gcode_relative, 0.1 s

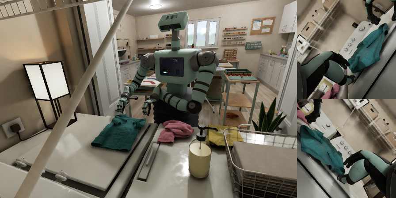R 391 -229 50, 56 17 -81, 74 33 59, 32, tips 13 17 104, 18 62 105, 3 62 105. L 337 -49 50, 56 17 -81, -82 -3 -57, 31, tips 13 -18 104, 18 -61 105, 3 -61 105. Base. Camera 1011 471 470, -75 -56 -35, -58 82 -6

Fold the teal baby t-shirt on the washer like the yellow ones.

T1 G91 G1 X0.5 Y0.4 Z3.2 A0.0 B-0.4 C0.0 S52.6
T1 M100 (thumb) 0.0 -1.7 0.0
T1 M100 (index) 0.0 1.3 0.0
T1 M100 (middle) 0.0 1.9 0.0
T2 G91 G1 X-0.2 Y0.9 Z4.2 A0.3 B0.5 C-0.4 S32.9
